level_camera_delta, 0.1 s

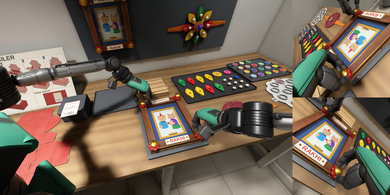R 170 421 259, 0 100 0, -27 0 96, 17, tips 12 29 124, 24 61 125, 7 61 125, -10 43 56, -22 42 51. L -49 421 433, -1 100 0, -100 -1 4, 17, tips 18 -29 124, 23 -61 126, 5 -61 124, -10 -43 56, -22 -41 51. Base. Head 30 35. Camera 479, -5 67 74, 100 8 0

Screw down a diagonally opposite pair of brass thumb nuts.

R501499501500535499485t509527490i497487496m499488495r500500500l501500501 L500499499500534499486t497472489i498515495m500511495r500500500l501500500 B500500500 E500500
